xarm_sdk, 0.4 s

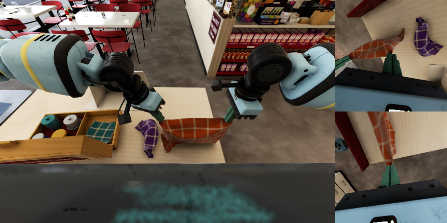R 357 -217 268, 1 1 -100, 100 0 1, 2. L 361 27 266, 1 -43 -90, 52 77 -36, 2. Base. Head 0 52. Camera 106 0 623, 62 0 -78, 0 -100 0
right.set_servo_cartesian([356.6, -217.3, 268.2, 179.6, -0.7, 89.8])
right.set_gripper_position(13)
left.set_servo_cartesian([360.8, 26.8, 266.4, -158.4, 13.5, 151.1])
left.set_gripper_position(13)
base.move(0.0, 0.0, 0.0)
head.move(-0.1, 51.5)

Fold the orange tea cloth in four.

right.set_servo_cartesian([324.1, -228.8, 301.9, 180.2, -0.2, 89.3])
right.set_gripper_position(4)
left.set_servo_cartesian([329.2, 28.1, 299.8, -159.0, 14.5, 147.1])
left.set_gripper_position(20)
base.move(0.0, 0.2, 0.0)
head.move(-0.3, 51.5)
